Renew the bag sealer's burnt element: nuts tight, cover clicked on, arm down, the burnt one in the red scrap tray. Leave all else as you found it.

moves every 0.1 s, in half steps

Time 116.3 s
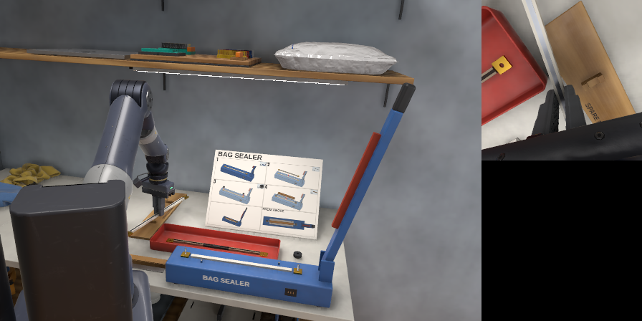C519 R430657547501600500412500547011e426542486

R565476407500540500500
R569476409498544499500
R570478412498548499500
R573480415498550499500
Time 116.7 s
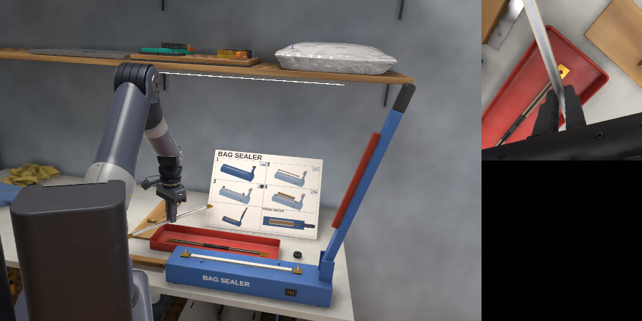C519 R445652527500600500434500575011e433530475

R574482416500552500500
R577482420500552500500
R577482420498550499500
R579482421498550499500
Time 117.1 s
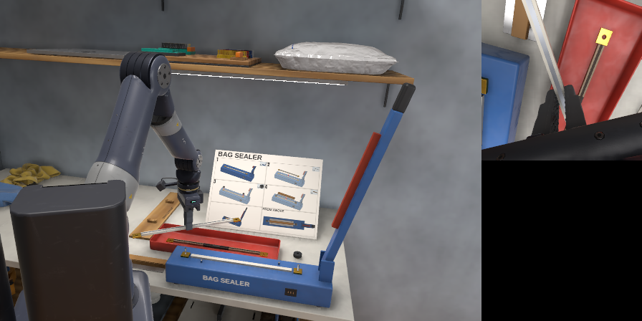C519 R462649510500600500467500595011e441523463

R581484422498546499500
R582486424498542499500
R583488425499538497500
R585488426501534498500
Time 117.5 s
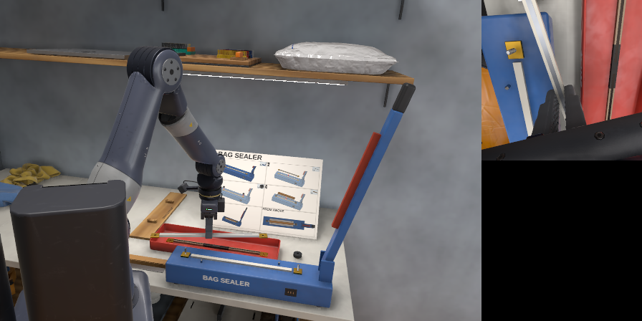C519 R480646493500600500499500600011e449520453

R584490428500528500500
R584490430498522499500
R577496438498518499500
R565500449499514497500
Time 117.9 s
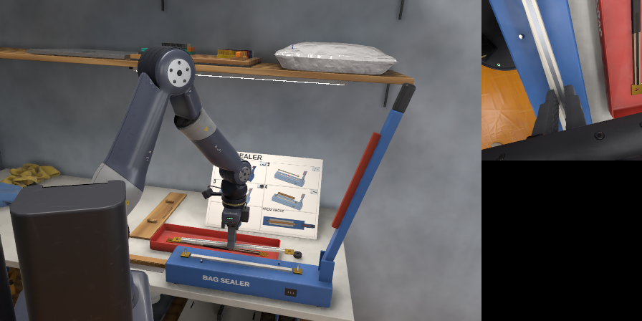C519 R497645478500600500516500599011e457519445

R546506465499510497500
R525508481
R511506492500502500500
hold
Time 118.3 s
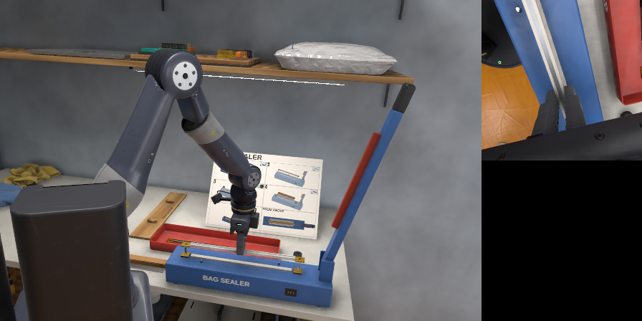C519 R502646474500600500519500598011e461520443

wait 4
R499500502
hold
hold
hold
R498500499
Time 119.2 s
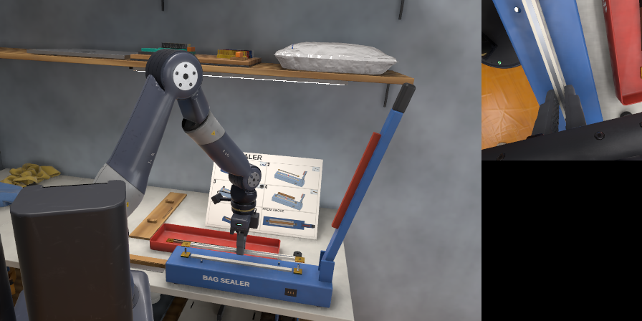C519 R502646474500600500519500598011e461520443

R497502501501498503500
R497504501500498504500
R498506499
R498506499
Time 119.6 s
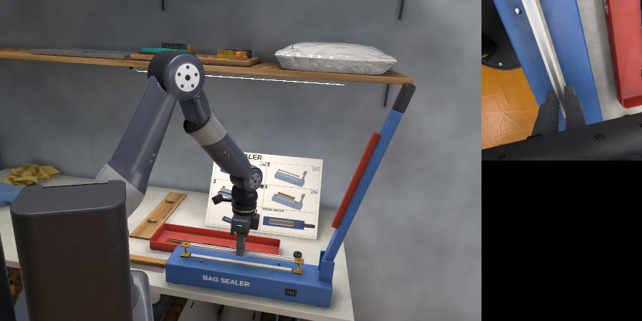C519 R502647474498600500518501598011e462521444

R498508499
R498510499
R500510500
R500510500
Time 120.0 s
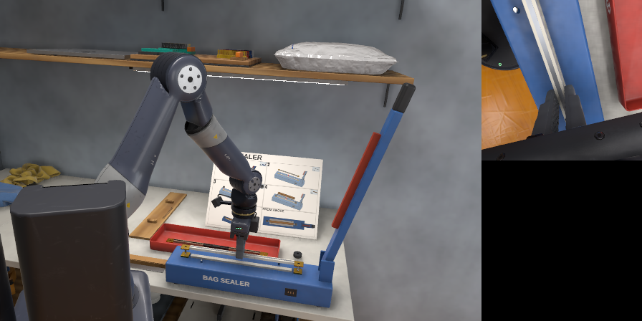C519 R502649474498600500518501598011e463522445

R500510500
R500510500
R500510500
R500510500
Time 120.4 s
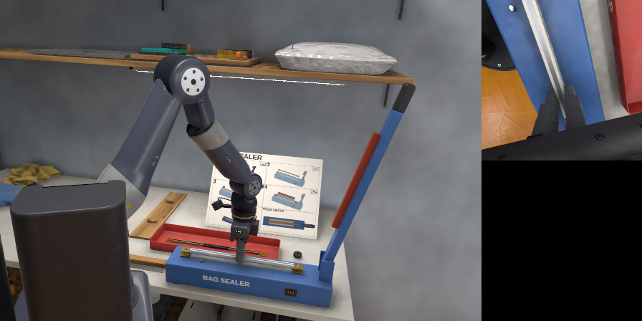C519 R502652474498600500519501598011e465523446

R500510500
R500508500
R498506499
R498504499
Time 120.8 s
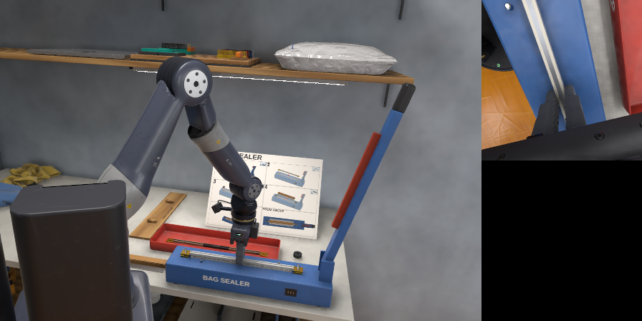C519 R502654474499600500519501598011e466524447

hold
hold
R500502500502500501533
hold
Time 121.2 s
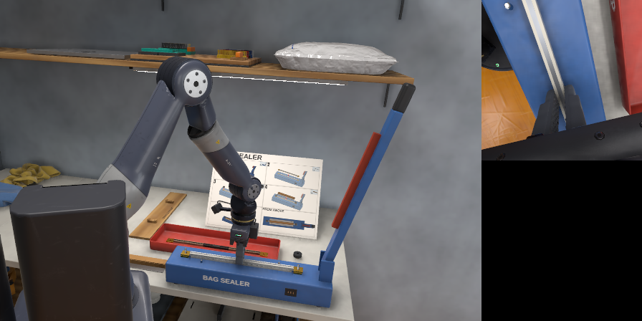C519 R502654474499600500519500598011e466524447

hold
R500502500499500502500
hold
hold
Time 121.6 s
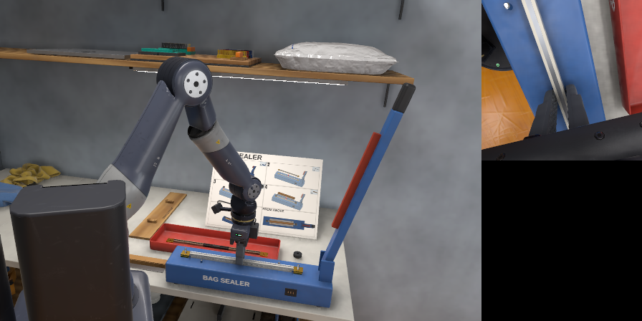C519 R502654474499600500519500598020e466524447

R498502499
hold
hold
hold
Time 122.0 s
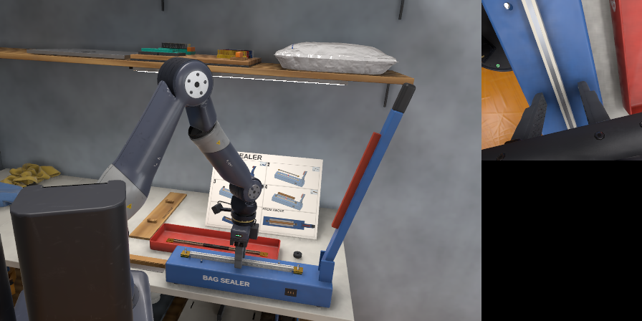C519 R502654474498600500519500598044e466525447

R500494500
R500484500
R505476503500496500500
R516470508500488500500
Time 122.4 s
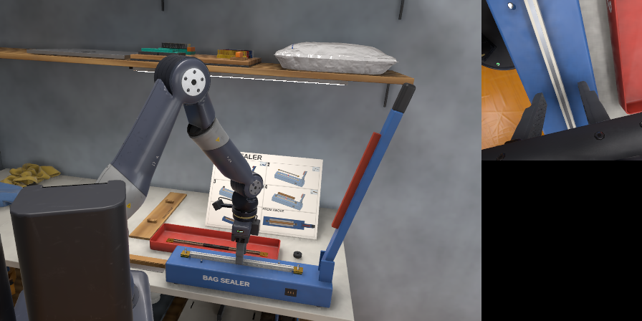C519 R503651475498600500516500599044e465523446

R535474515500476500500
R558480526501460498500
R576490535501442498500
R583496539501424498500
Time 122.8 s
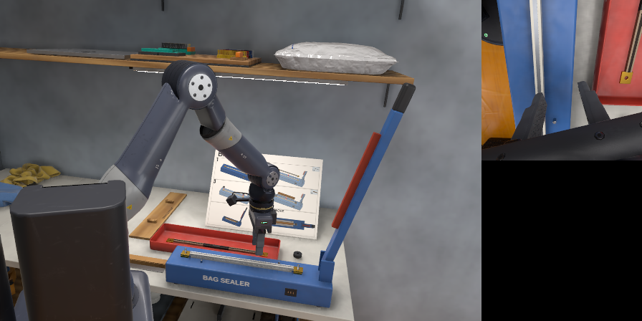C519 R517647481499600500480500598044e468526447

R583504536500414500500
R579510534500408500500
R578518536501410498500
R578526536503416499500
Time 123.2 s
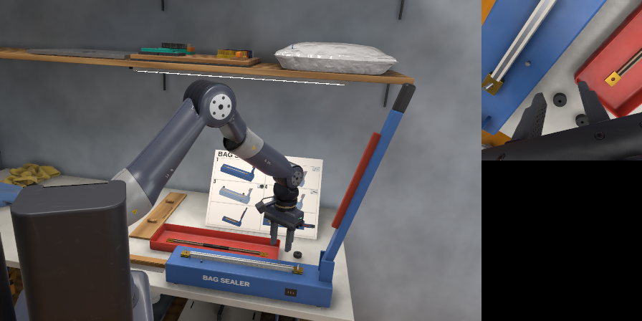C519 R535650489499600499423500564044e479537453

R569534532501432498500
R555542525501450498500
R535540515501468498500
R517530506501482498500
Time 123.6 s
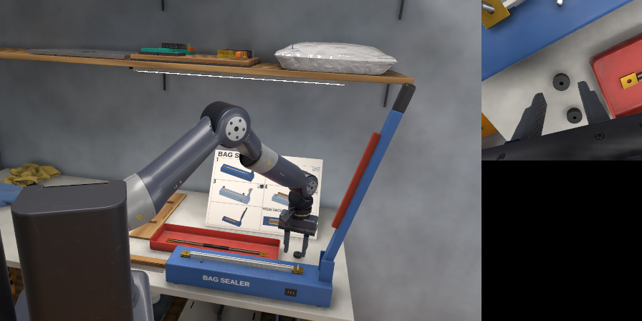C519 R546659494500600499406500534044e488549457

R504518502501492498500
hold
hold
hold
hold
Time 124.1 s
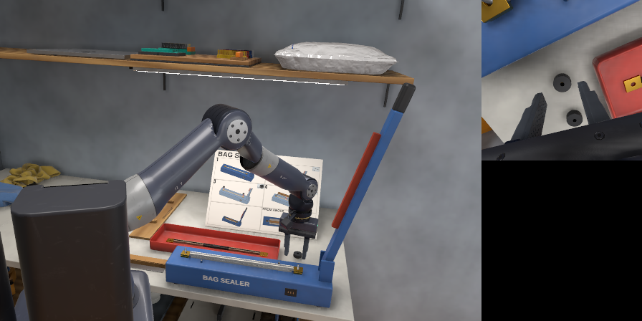C519 R546660494500600499405500532044e489551458

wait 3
R498504499500500500494
R497514501
R499526502
R499536502
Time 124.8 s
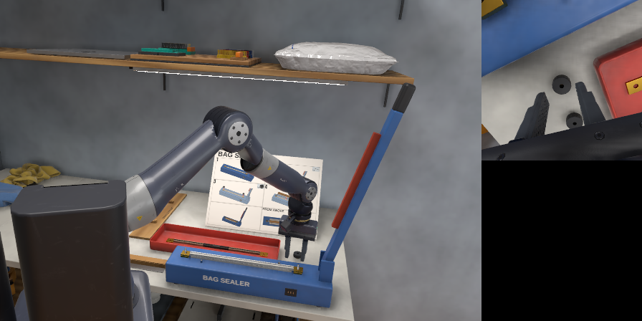C519 R546664494500600499405500532038e489553458

R500534500
R498526499
R498520499
R498516499
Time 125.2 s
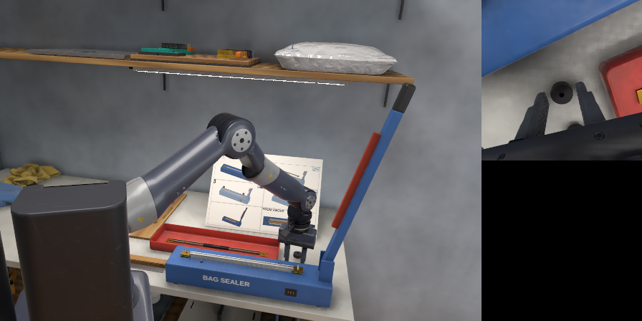C519 R546670494500600499405500532038e491557460

hold
R498502499
hold
hold
R498498499500500500462
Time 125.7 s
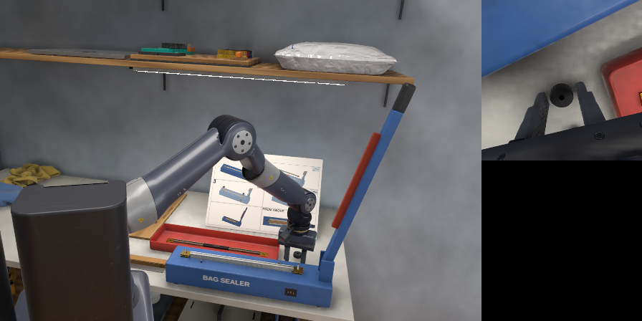C519 R546671494500600499405500532038e492558460

hold
hold
hold
R498496499
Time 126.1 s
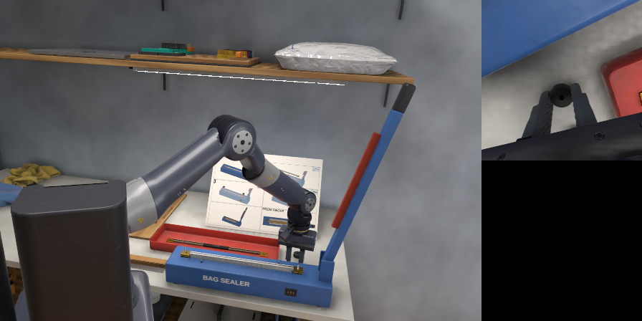C519 R546671494500600499405500532026e492558460

R498486499500496500500
R498474499500492500500
R498452495500480500500
R496430485500462500500
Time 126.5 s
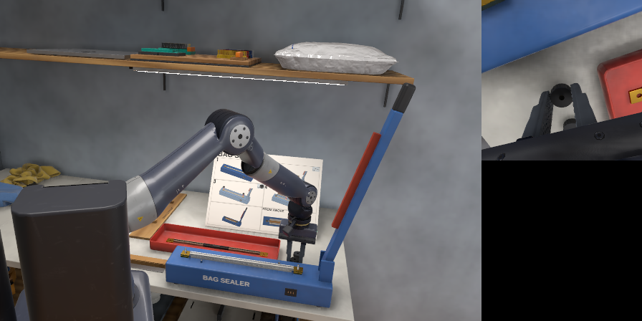C519 R546664494500600499402500521026e490554459

R495418473500440500500
R495418464500422500500
R495424455500408500500
R492432447499402502500
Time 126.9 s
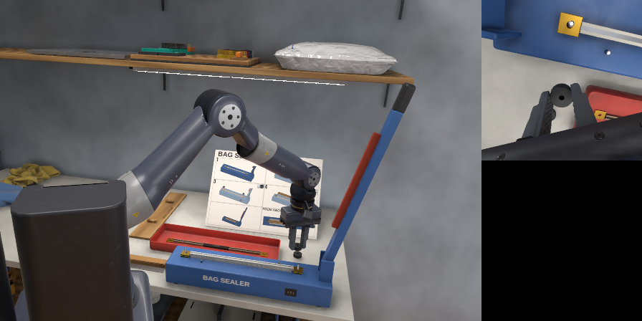C519 R545647485501600500408500460026e484542452

R491438440499406502500
R492446434500416500500
R492460434500432500500
R492476438499452502500
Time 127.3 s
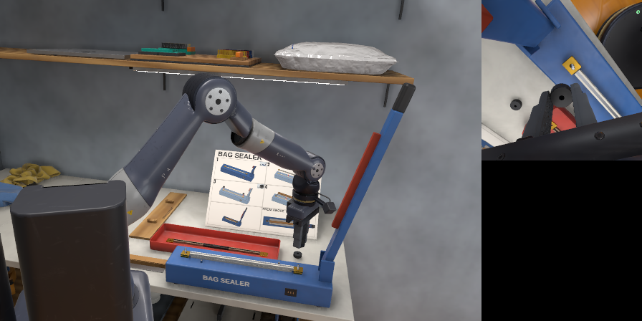C519 R544636471500600500445500416026e479532442

R494494457500470500500
R495508478498484499500
R495508491
R499502497500498500500
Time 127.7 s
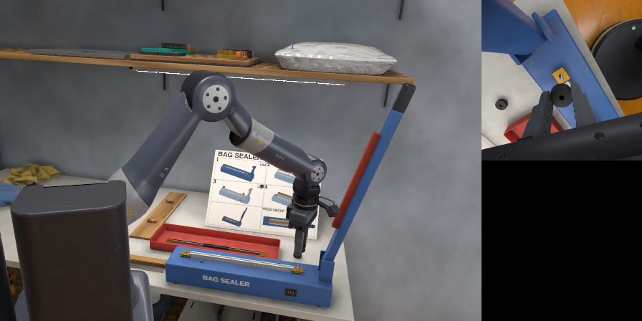C519 R543637466500600499454499411026e479530439

hold
hold
R497512501
R497524501
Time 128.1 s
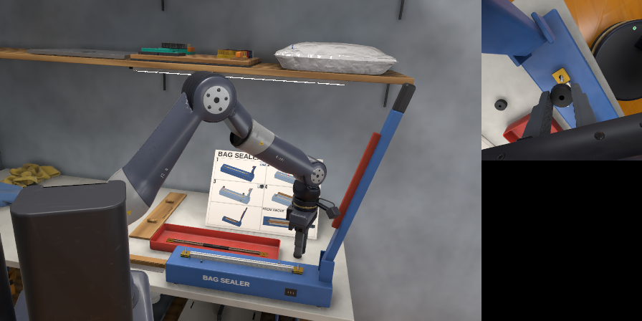C519 R543639466500600499455500411026e479531439

R498532499
R498536499
R498530499
R498520499
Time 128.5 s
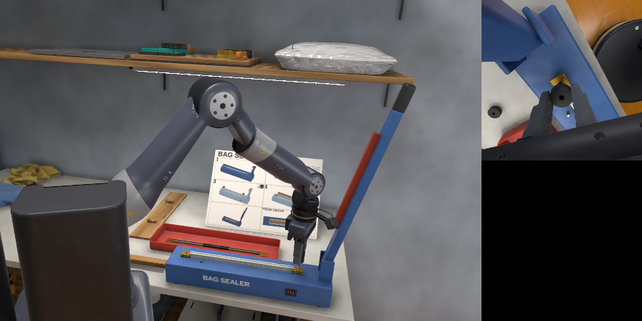C519 R543646466500600499455500411026e482534441

R500514500
R498512499
hold
hold
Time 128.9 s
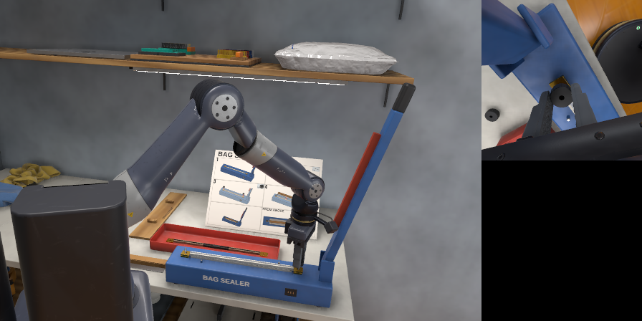C519 R543648466500600499455500411026e483535441

R499498502
hold
hold
hold
R498506499
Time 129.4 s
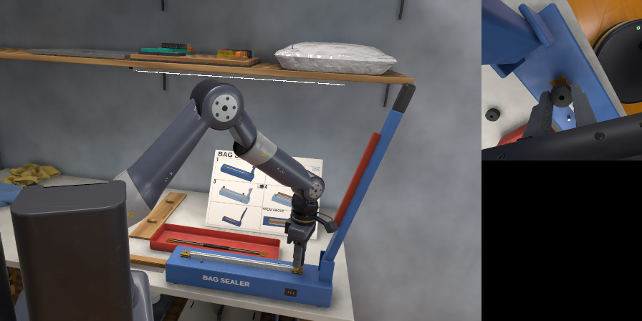C519 R543648466500600499455500411026e483535441

R498512499
R498510499
R498506499500508500500
R498504499500548500500
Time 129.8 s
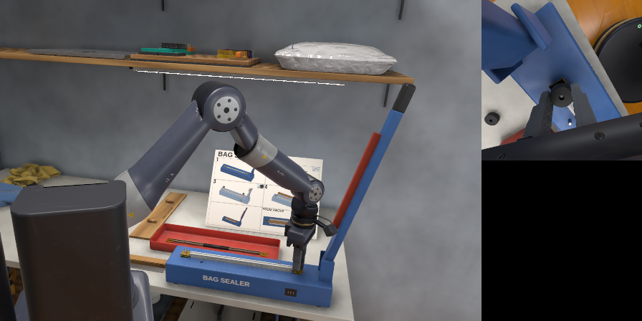C519 R543650466501600500448500414026e484536442

R497502501500590500500
R497502501500610500500
R497502501500614500500
R497502501500614500500
